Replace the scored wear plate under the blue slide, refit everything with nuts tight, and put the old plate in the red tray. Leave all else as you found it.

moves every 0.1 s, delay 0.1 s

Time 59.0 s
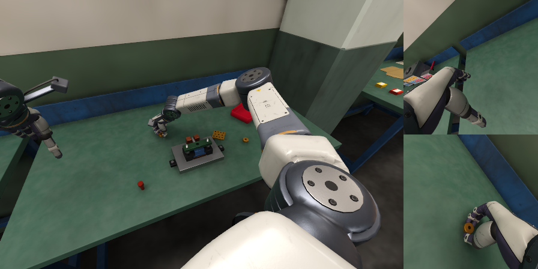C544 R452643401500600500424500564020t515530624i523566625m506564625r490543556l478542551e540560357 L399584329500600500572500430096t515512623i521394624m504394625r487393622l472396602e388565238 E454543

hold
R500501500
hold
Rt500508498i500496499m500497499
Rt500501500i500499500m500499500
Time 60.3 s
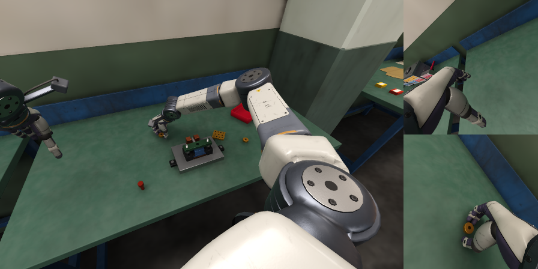C544 R452644401500600500423500564037t515521624i524573625m506572625r490541561l479540555e540560357 L399584329500600500572500430096t515512623i521394624m504394625r487393622l472396602e388565238 E454543

R502478499500501501500t500499500i500502500r500498503
R507467496500504501500t499502500i500499500r500499503l500501503
R515461490500507500500t499503500i500499500r500500502l500500501e523481498
R525461482500510500500l500500501
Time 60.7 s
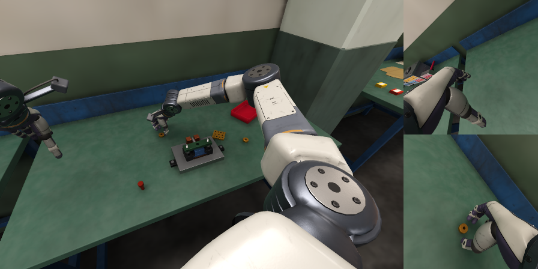C544 R453636400500600500425499566043t515517624i524575625m506575625r490539564l478539559e544557357 L399584329500600500572500430096t515512623i521394624m504394625r487393622l472396602e388565238 E454543

R534467475500511500500r500501501
R540472471500512500500r500501501
R542476471500512500500r500501501
R543480470500512500500l501500500
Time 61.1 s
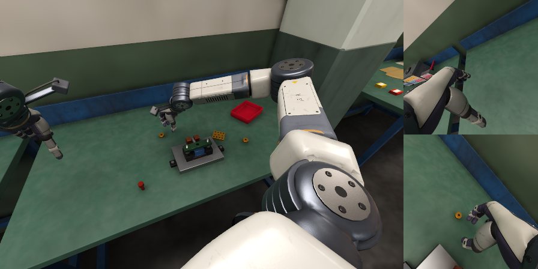C544 R466622391499600501436499577041t515519624i524574625m506575625r490540565l478539560e561552354 L399585329500600500572500430096t515512623i521394624m504394625r487393622l472396602e388565238 E454543

R544485468500512500500
R545490467500511500500
R544496469499511500500
R540504472499510499500
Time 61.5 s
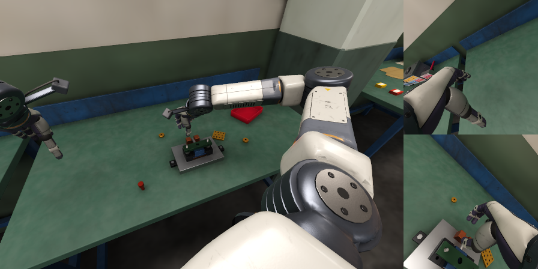C544 R487615376498600502452497587041t515519624i524574625m506575625r490540566l479539560e580554346 L399585329500600500572500430096t515512623i521394624m504394625r487393622l472396602e388565238 E454543

R531514478499509499500
R518524487500506499500
R507528495500503500500t500502500i500499500m500499500
R501524499t501510499i499495500m500495499r500500499l500500499
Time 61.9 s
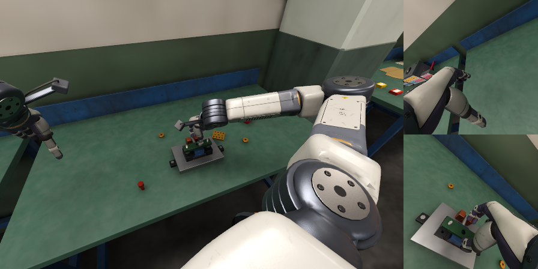C544 R497621369499600502462497592041t515519624i524574625m506575625r490540566l479539560e589557339 L399585329500600500572500430096t515512623i521394624m504394625r487393622l472396602e388565238 E454543

R500516500t500502500i500499500m500499500r500500501l500501500
Rt501512498i499494499m500494499r500500499l500501499
Rt502520494i499489497m500489497r500500497l500500497
R500500500t502524493i499487497m500487496r500500497l501500497
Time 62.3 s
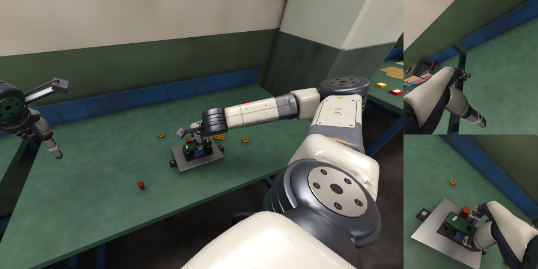C544 R498627368499600502462498592029t515526624i523570625m506570625r490540565l479540559e589558340 L399585329500600500572500430096t515512623i521394624m504394625r487393622l472396602e388565238 E454543

Rt502520494i499491498m500492497r500500497
Rt502523492i499490497m500490496r500500497l501501498
Rt502525491i499488497m499489496l500500498
Rm499488496r500500497l500500498
Rr500500497l500500498
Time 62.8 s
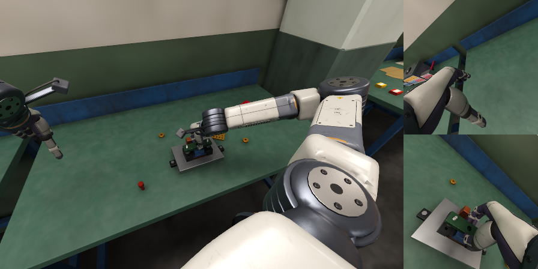C544 R498627368499600502462498592025t516528623i523567624m506568624r490540561l479540555e589558340 L399585329500600500572500430096t515512623i521394624m504394625r487393622l472396602e388565238 E454543

hold
Ri499488497r500501498l500501498
R500497501
R500490501
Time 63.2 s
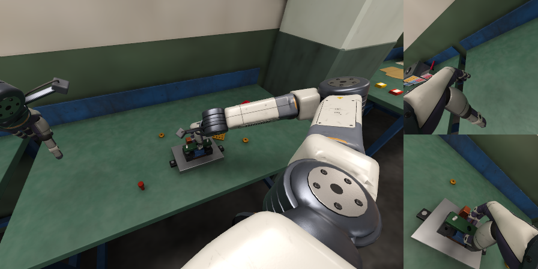C544 R498627368499600502462498592025t515528623i523567625m506567624r490540558l479540553e589558340 L399585329500600500572500430096t515512623i521394624m504394625r487393622l472396602e388565238 E454543

R499481501500501500500r499501499l500501499
R499471500
R495468502500500500500
R485474505t503526491m500489496r500501499
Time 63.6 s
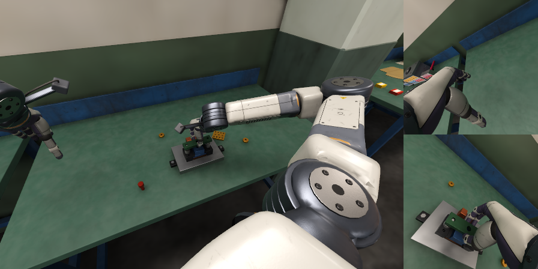C544 R498621368499600502463498593025t515528624i523567625m506567624r490541557l478541552e590557339 L399585329500600500572500430096t515512623i521394624m504394625r487393622l472396602e388565238 E454543

R473485509e474489519 Le499500500
R460498513
R453509516
R452520514
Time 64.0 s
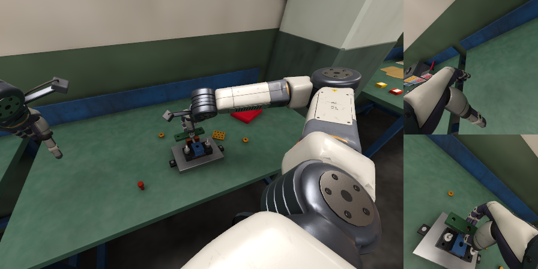C544 R490614371499600502462498593025t515528624i524567625m506567625r490542556l478542551e580553345 L399584329500600500572500430096t515512623i521394624m504394625r487393622l472396602e388565238 E454543

R454526514
R457530513
R461534512e453508512
R466538511e456511509
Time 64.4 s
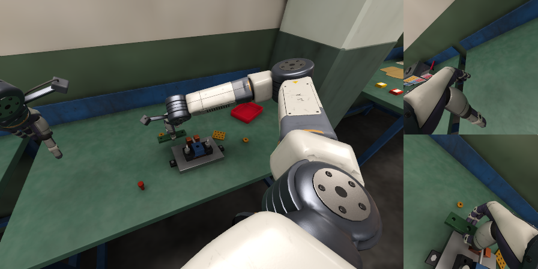C544 R468624378500600501462499593025t516528624i524567625m506567625r490542556l478542551e559553354 L399584329500600500572500430096t515512623i521394624m504394625r487393622l472396602e388565238 E454543

R475538508e464512506
R486533504
R496525501
R500516500
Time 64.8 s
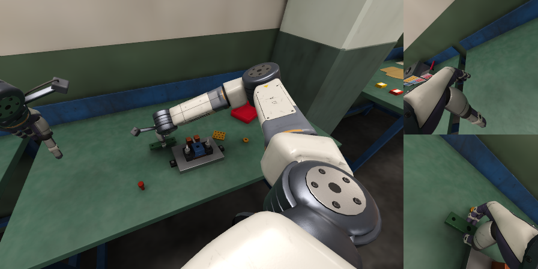C544 R457639381500600501462499593025t516528624i524567625m506567625r490542556l478542551e544557357 L399585329500600500572500430096t515512623i521394624m504394625r487393622l472396602e388565238 E454543

R501508500
hold
hold
hold
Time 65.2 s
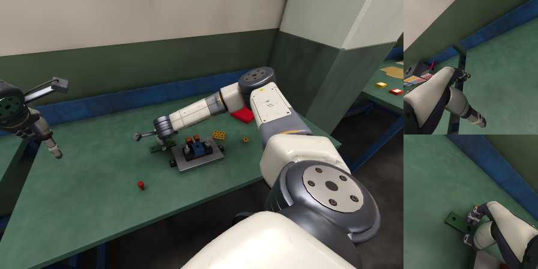C544 R457644382499600502462498593025t516528624i524567625m506567625r490542556l478542551e542560357 L399584329500600500572500430096t515512623i521394624m504394625r487393622l472396602e388565238 E454543

hold
R500502500t502516496i499492498m500493498
Rt500503500i500499500m500499500
Rt500498500i500502500m500502500
Rt500497500i500504500m500504500
Rt500496500i500505500m500505500
hold
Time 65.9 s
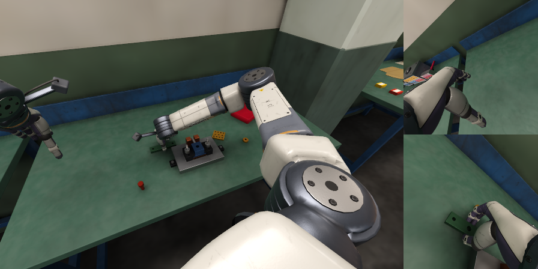C544 R457644382499600502462498593029t515526624i524569625m506569625r490542556l478542551e542560357 L399584329500600500572500430096t515512623i521394624m504394625r487393622l472396602e388565238 E454543

Rt500496500i500501500m500501500
Rt500496500i500499500
R501499499t500500501i500499500r500498510l501498508
R501491500t500506500i500498500m500497500r500498508l501498507
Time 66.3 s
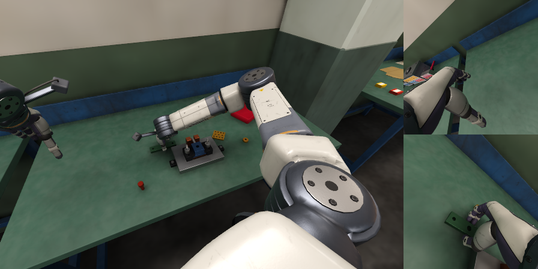C544 R457644382499600502462498593034t515524624i524572625m506572625r490542556l478542551e542560357 L399584329500600500572500430096t515512623i521394624m504394625r487393622l472396602e388565238 E454543

R502479499t500512498i500496499m500495499r500500504l500499504
R505465497t500498500i500499500m500499500r500500502l500500502
R511457493r500500502e520481498 Le500500500
R520456488r500500502e529481495
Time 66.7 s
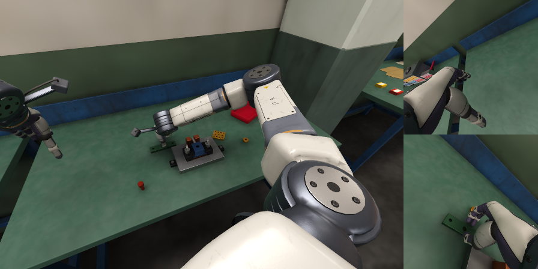C544 R458638381499600502462498593024t515531623i524569625m506569625r490541563l479540557e546557357 L399584329500600500572500430096t515512623i521394624m504394625r487393622l472396602e388565238 E454543

R528460483501500500500r500500502l500500501e535485493
R534465480r500500501
R538469478
R541477476
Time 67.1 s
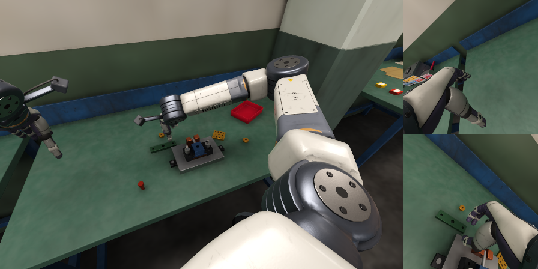C544 R467621376499600503462497593033t515523624i524570625m506571625r490540566l479540559e560551354 L399584329500600500572500430096t515512623i521394624m504394625r487393622l472396602e388564238 E454543

R538486477500500500500
R532499481
R522512487
R512524493
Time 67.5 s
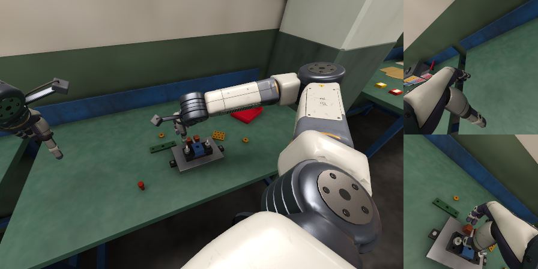C544 R484613366498600504462496593033t515523624i524570625m506571625r490540566l479540559e577553347 L399585329500600500572500430096t515512623i521394624m504394625r487393622l472396602e388565238 E454543

R504530498
R500531500
R499528500t500501500
R500522500t500506499i500498500m500498500r500500499e493501504 Le500501500
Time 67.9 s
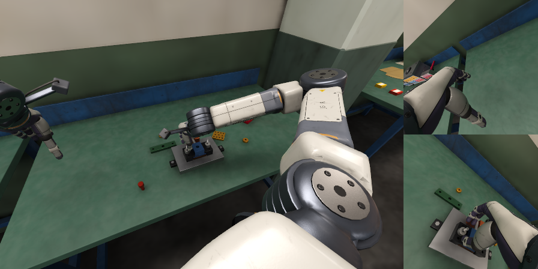C544 R487624364499600503462497593033t515523624i524570625m506571625r490540566l479540559e578556347 L399585329500600500572500430096t515512623i521394624m504394625r487393622l472396602e388565238 E454543

R500514500t500501500i500501500m500500501r499500500
R500506500t500505499i500498499m500497499r500500499l500500499
Rt500499500i500501500m500499500r500500501l500499500
Rt500504499i500497500m500497499r500500499l501500500
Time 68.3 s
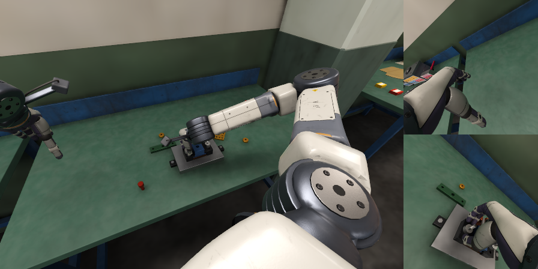C544 R487630364499600503462497593029t515526624i524570625m506570625r490540566l478540559e576556348 L399585329500600500572500430096t515512623i521394624m504394625r487393622l472396602e388565238 E454543

Rt500508499i500496500m500496499r500500497l501500497
Rt501511498i499494499m500495499l501501497
Rt501510498i499494499m500495499r500500497
Rt501509498i499495499m500495499r500500497l500500498
